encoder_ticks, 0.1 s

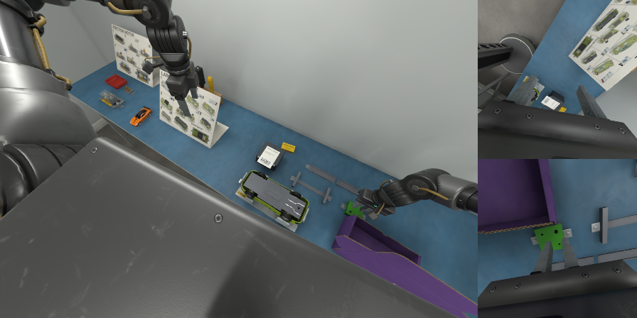R joints 77 41 -121 85 -49 -7 141, 488 -369 900, 0 0 -100, 11 99 0, 20. L joints 126 55 -125 123 -76 15 81, 431 382 1220, 0 0 -100, 95 30 0, 80. Torso joints 939. Base. Camera 109 30 1617, 44 22 -87, 45 -89 0
2920,2518,668,3018,1487,1971,3650,20,3486,2670,624,3445,1188,2215,2970,80,939,0,0,2048

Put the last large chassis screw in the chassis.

2908,2516,668,3012,1496,1966,3645,20,3486,2670,625,3445,1188,2215,2970,80,939,0,0,2048
